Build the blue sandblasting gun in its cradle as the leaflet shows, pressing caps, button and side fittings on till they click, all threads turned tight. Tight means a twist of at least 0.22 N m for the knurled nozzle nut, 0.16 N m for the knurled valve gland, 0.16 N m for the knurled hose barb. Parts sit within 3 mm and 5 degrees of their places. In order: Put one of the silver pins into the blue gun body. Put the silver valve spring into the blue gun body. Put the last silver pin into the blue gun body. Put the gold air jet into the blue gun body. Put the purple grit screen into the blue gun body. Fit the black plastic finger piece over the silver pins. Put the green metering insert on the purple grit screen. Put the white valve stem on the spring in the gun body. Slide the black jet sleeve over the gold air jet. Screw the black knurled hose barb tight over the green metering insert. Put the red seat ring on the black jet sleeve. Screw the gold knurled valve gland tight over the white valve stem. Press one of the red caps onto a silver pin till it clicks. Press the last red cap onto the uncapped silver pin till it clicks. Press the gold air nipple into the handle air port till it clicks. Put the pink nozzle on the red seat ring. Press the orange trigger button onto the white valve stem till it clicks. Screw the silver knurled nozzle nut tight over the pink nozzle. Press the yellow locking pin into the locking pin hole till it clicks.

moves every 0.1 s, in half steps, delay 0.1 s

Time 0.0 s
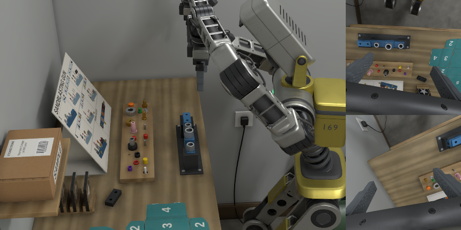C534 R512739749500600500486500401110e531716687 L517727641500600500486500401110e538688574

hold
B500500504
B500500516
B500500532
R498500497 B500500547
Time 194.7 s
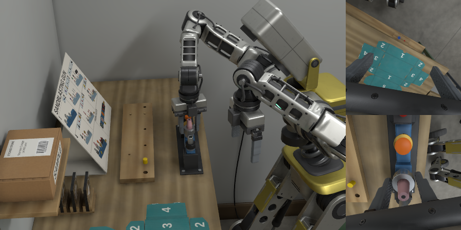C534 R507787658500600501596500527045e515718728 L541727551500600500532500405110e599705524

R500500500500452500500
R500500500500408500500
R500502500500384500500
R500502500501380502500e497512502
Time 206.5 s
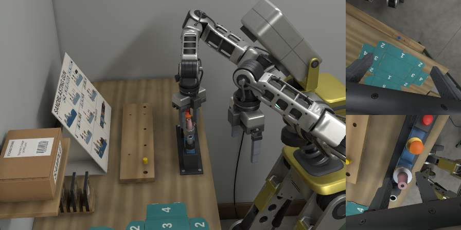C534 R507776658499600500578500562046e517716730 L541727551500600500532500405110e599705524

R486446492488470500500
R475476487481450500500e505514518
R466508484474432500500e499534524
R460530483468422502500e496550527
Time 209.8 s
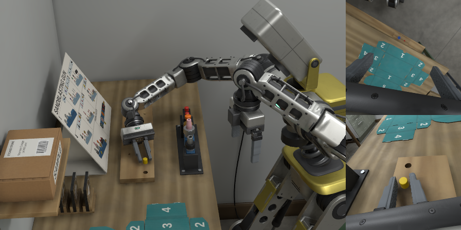C534 R469805641527545415405500470024e511765728 L541727551500600500532500405110e599705524

hold
hold
hold
hold
R500490500
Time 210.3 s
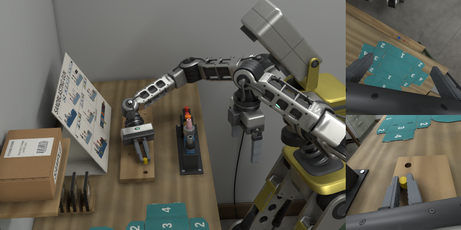C534 R469805641527545415405500470014e511765728 L541727551500600500532500405110e599705524

R500478500
R501456502
R503438501502500503500
R510434501508496512500
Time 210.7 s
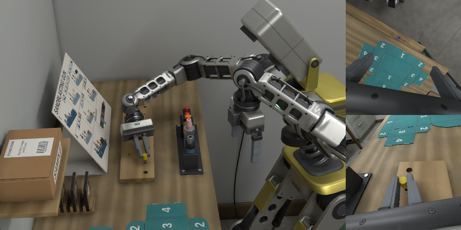C534 R469797641526546415405499470014e511761730 L541727551500600500532500405110e599705524

R520442502515492524500
R535458504525486539500
R546472506536482553500
R555480508543478560500
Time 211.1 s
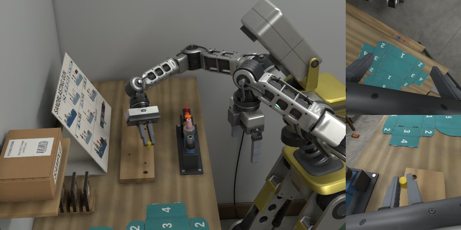C534 R474788641521562424409484462014e513755734 L541727551500600500532500405110e599705524

R560484509547472563500e506444510 Le502500499
R561488511552466559500
R560486512554464556500
R557486511557464549500
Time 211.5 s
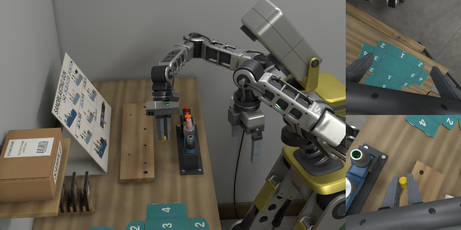C534 R488784644496591458436466431014e513741735 L541727551500600500532500405110e599705524

R555484512557464542500
R556482514563462536500e466440424
R559478515567458531500e468432402
R562476512573458525500e472428385
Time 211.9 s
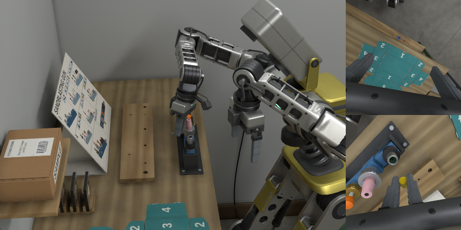C534 R499781646477597492463484408014e508733725 L541727551500600500532500405110e599705524

R562476512574460519500e491410371
R562474512575462514500e519386362
R562474512576466508500e546380357
R557486511569472504500e559406365
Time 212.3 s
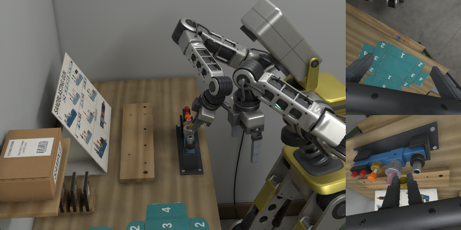C534 R514775649459582539493540408014e510707691 L541727551500600500532500405110e599705524

R546502509558478501500e557440381
R529526505539486499500e544472406
R517546501522492498500e528494425
R507558500509496499500e509514447
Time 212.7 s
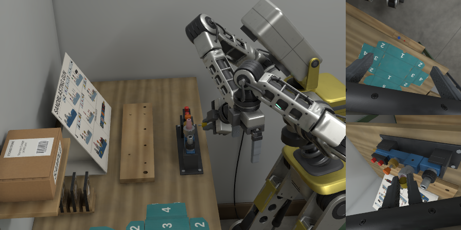C534 R520778651453567557502566424014e518699673 L541727551500600500532500405110e599705524

R503558501e494526461
R502548499
R502532499
R500516500
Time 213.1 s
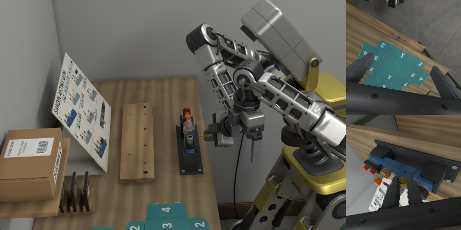C534 R521789651452566558503567426014e518704663 L541727551500600500532500405110e599705524

hold
hold
hold
R498514515
R495530534
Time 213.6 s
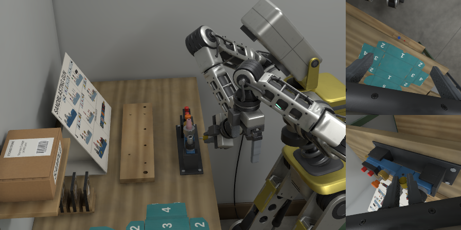C534 R521790651452566558503567426014e518704663 L541727551500600500532500405110e599705524

R491538541
R490534537
R489522524
R486508509
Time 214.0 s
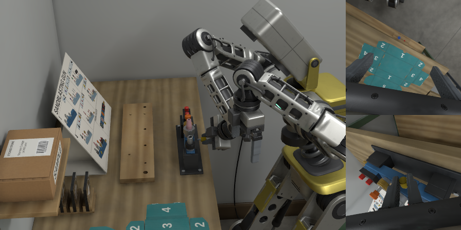C534 R519797659452566558503567426014e514708665 L541727551500600500532500405110e599705524

R486500500
R485498498
hold
R496500500
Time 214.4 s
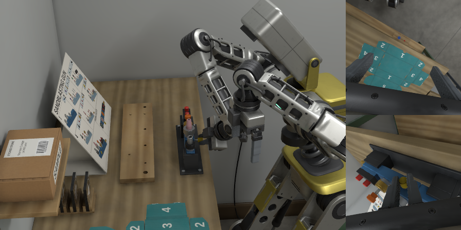C534 R516798659453566558503567426014e514708667 L541727551500600500532500405110e599705524

hold
hold
R492500498
R487500499
R481502500500498500500
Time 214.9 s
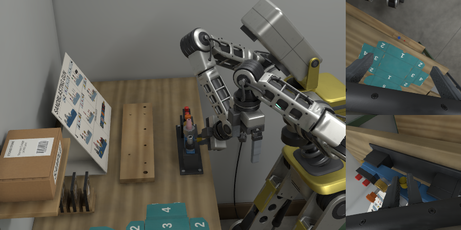C534 R516798659452566558503567426014e514708667 L541727551500600500532500405110e599705524

R475502502
R471504502
R471506502
R473506503
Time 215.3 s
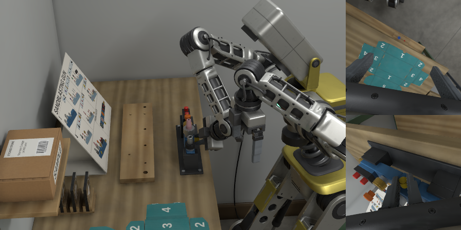C534 R514798659453567558504567426014e513708669 L542727551500600500532500405110e600705524

hold
R473506503
hold
R475506502
R489504502
R503500501
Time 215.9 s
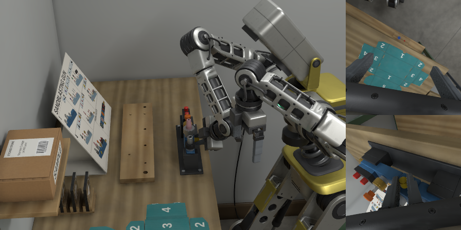C534 R514798659454567558504567426014e513708669 L542727551500600500532500405110e599705524

R506500501
hold
hold
hold
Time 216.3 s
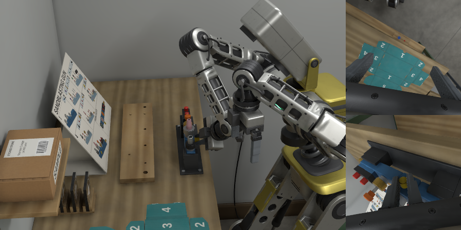C534 R514798659452566557504567426014e513708668 L541727551500600500532500405110e599705524

R500500500500502500510
hold
R499500498
hold
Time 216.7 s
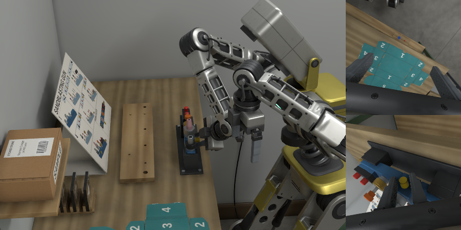C534 R514798660452566558504567426024e513708668 L541727551500600500532500405110e599705524

R504494495
R508486490
R514474481e516482492
R520462475500500500520
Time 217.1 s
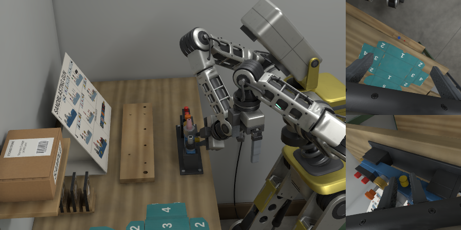C534 R515796658452566558504567426024e515706668 L541727551500600500532500405110e599705524

R524442471
R526426469
R524424471
R522430474
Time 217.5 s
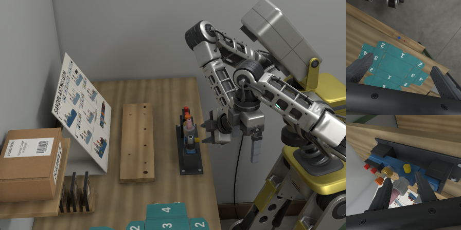C534 R520783652452567557504567426044e520699669 L541727551500600500532500405110e599705524

R516446480e525470506
R510464489e529472501
R506482494e521482499
Re508494497
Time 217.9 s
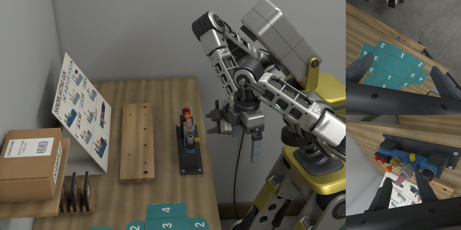C534 R523772648452566558504567426044e525694670 L541727551500600500532500405110e599705524

hold
hold
hold
hold
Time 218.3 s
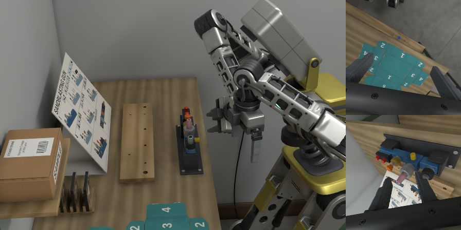C534 R523772648452566558504567426044e525693669 L541727551500600500532500405110e599705524

hold
hold
hold
hold
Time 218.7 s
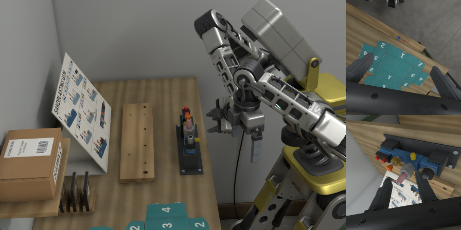C534 R523772648452566558504567426044e525693669 L541727551500600500532500405110e599705524

done
